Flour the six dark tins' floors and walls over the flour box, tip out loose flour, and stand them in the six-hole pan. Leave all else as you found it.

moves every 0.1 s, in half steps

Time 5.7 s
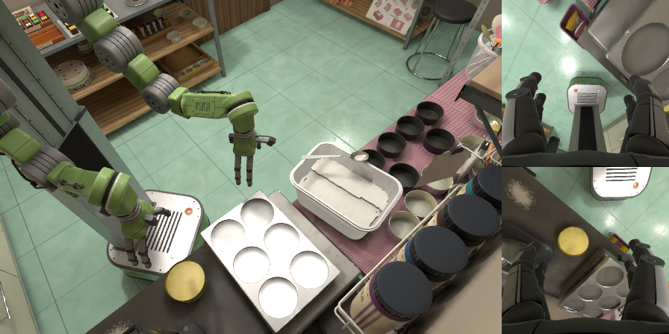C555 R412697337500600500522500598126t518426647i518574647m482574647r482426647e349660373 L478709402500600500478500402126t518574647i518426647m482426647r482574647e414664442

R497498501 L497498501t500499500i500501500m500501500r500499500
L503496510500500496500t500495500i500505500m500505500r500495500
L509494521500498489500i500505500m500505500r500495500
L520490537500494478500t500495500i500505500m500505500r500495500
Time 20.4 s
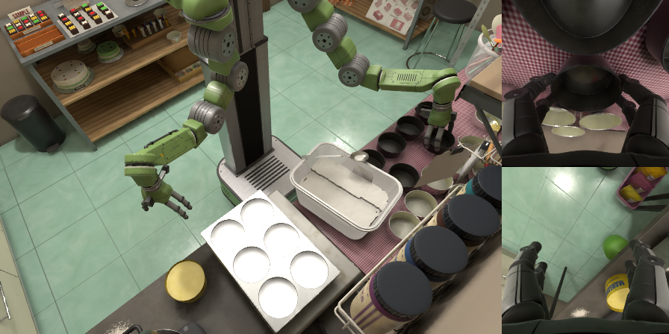C555 R405735379500600500597500474126t518426647i518574647m482574647r482426647e444693442 L660749448522595479567500574090t519555647i518449646m482447647r482557646e580702500

Lm500526499
hold
L502500501
hold
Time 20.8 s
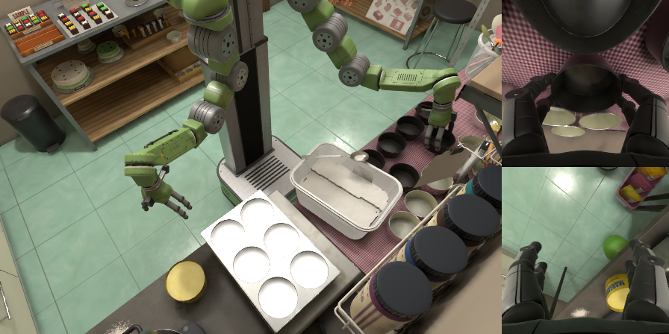C555 R405735379500600500597500474126t518426647i518574647m482574647r482426647e444693442 L660749448522595480567500574089t519555647i518450647m482447647r482557646e581701500

hold
hold
L499488502
L497476501
L498456499498502499500
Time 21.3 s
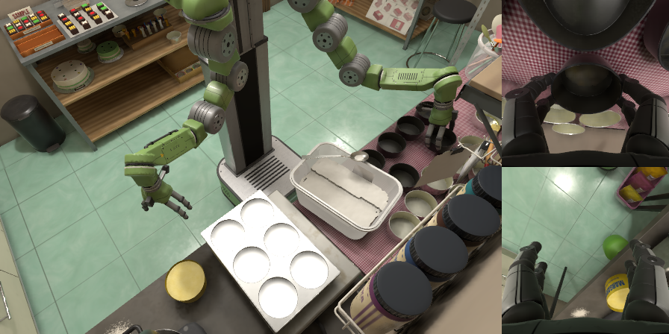C555 R405735379500600500597500474126t518426647i518574647m482574647r482426647e444693442 L660747447522595479567500574089t519555647i518450647m482448647r482556646e581701499

L496438499499506497500
L489414494496520492500
L477402487495536490500
L460400475494554483500
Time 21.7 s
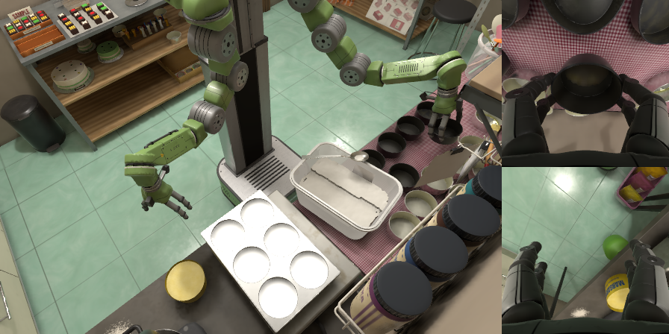C555 R405735379500600500597500474126t518426647i518574647m482574647r482426647e444693442 L658730446524594474577498564089t519555647i518450647m482448647r482556646e581700499

L444404462494570476500
L425416450498580471500
L414426440500584470500
L404440432502584467500
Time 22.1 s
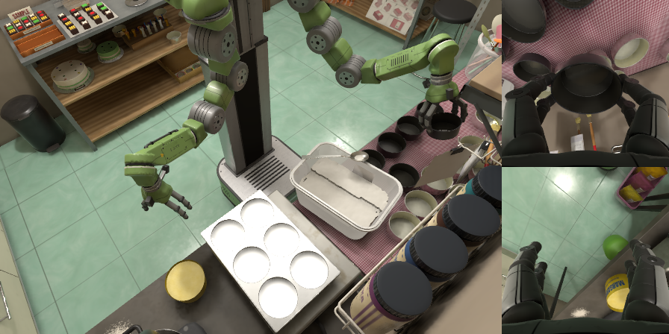C555 R405735379500600500597500474126t518426647i518574647m482574647r482426647e444693442 L643712435523588459597481514089t519555647i518450647m482448647r482556646e577701497

L400450426505582463500
L394462424510582461500
L394470424513580460500
L392478423515576459500
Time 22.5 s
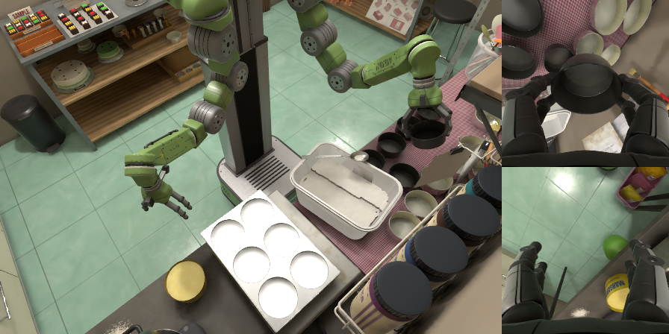C555 R405735379500600500597500474126t518426647i518574647m482574647r482426647e444693442 L621704419520585451579456457089t519555647i518450647m482448647r482556646e569702491

L391482421519574456500
L390488423522572453500e447494453
L392492423525570450500e444492451
L391494421530568449500e438484449
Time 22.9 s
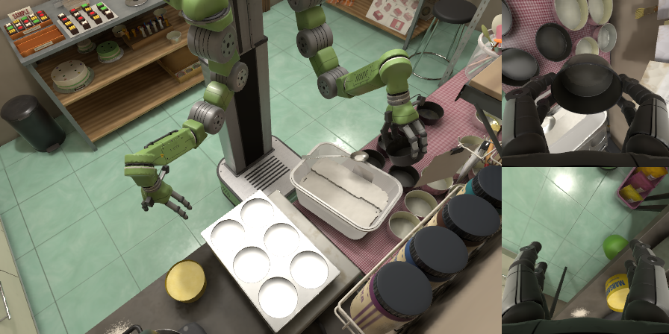C555 R405735379500600500597500474126t518426647i518574647m482574647r482426647e444693442 L597701402525585454527448419089t519555647i518450647m482448647r482556646e557700481

L391496421532564448500e432478447
L390500423533560446500e427480449
L391504425534558444500
L405506435532550448500
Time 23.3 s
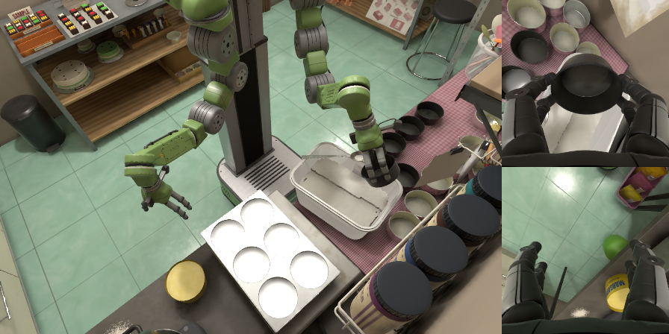C555 R405735379500600500597500474126t518426647i518574647m482574647r482426647e444693442 L574701384540583461469472409089t519555647i518450647m482448647r482556646e542695470

L422512447528540455500
L447514465521528467500
L468512482512518479500
L488506493505508491500
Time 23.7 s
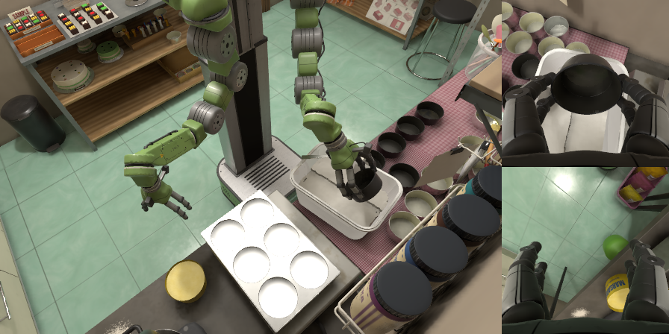C555 R405735379500600500597500474126t518426647i518574647m482574647r482426647e444693443 L562704376553577465445499416089t519555647i518450647m482448647r482556646e532692466

hold
hold
hold
hold
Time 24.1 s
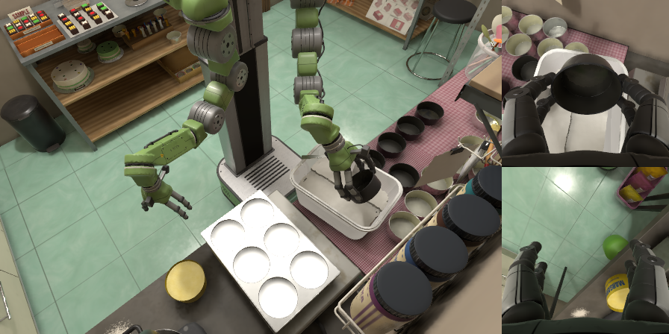C555 R405735379500600500597500474126t518426647i518574647m482574647r482426647e444693443 L561704375553577465444500417089t519555647i518450647m482448647r482556646e532692466

hold
hold
L502500505
hold
hold
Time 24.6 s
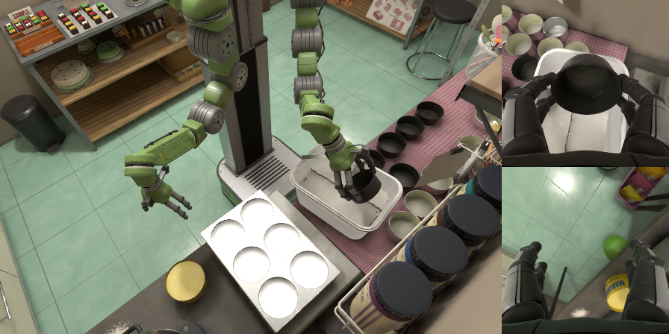C555 R405735379500600500597500474126t518426647i518574647m482574647r482426647e444693443 L561705375553577465444500417089t519555647i518450647m482448647r482556646e532692466

hold
L508518496495502492500
L514540490489502483500
L523566483484502475500
